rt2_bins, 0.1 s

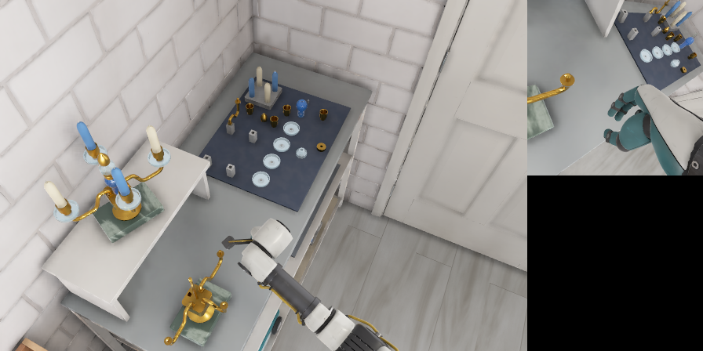R 560 -436 117, -10 23 -97, 62 -75 -24, 22, tips 15 29 124, 24 65 125, 6 65 126, -10 40 66, -21 39 60. Base. Camera 258 13 1272, 31 -49 -82, -85 -52 -1

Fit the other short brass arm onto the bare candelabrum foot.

0 125 115 126 126 124 138 198 128 128 128 128 128 128 128 128 128 128 128 128 128 128 128 128 128 128
